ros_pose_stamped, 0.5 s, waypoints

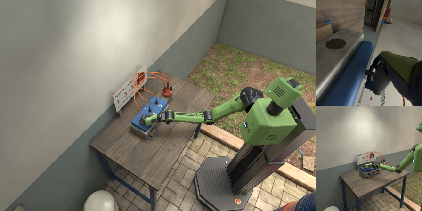R 736 -297 145, 67 -67 -32, 71 70 4, 2, tips 16 35 105, 18 59 108, 7 45 62, -10 43 55. Base. Camera 693 577 1389, -6 -62 -78, -100 8 1
pose: {position: {x: 0.7357, y: -0.2973, z: 0.1448}, orientation: {x: 0.324, y: 0.747, z: -0.211, w: 0.541}}
gripper: {position: 0.0017}
thumb: {thumb_x: 0.0161, thumb_y: 0.0352, thumb_z: 0.1049}
index: {index_x: 0.0184, index_y: 0.0585, index_z: 0.1080}
middle: {middle_x: 0.0066, middle_y: 0.0452, middle_z: 0.0624}
ring: {ring_x: -0.0099, ring_y: 0.0433, ring_z: 0.0551}
base: {forward: 0.0000, left: 0.0000, turn_left: 0.000}

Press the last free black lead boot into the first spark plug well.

pose: {position: {x: 0.7357, y: -0.2973, z: 0.1468}, orientation: {x: 0.322, y: 0.750, z: -0.215, w: 0.536}}
gripper: {position: 0.0000}
thumb: {thumb_x: 0.0198, thumb_y: 0.0508, thumb_z: 0.0972}
index: {index_x: 0.0218, index_y: 0.0392, index_z: 0.0960}
middle: {middle_x: 0.0067, middle_y: 0.0452, middle_z: 0.0625}
ring: {ring_x: -0.0099, ring_y: 0.0422, ring_z: 0.0553}
base: {forward: -0.0003, left: 0.0000, turn_left: -0.001}
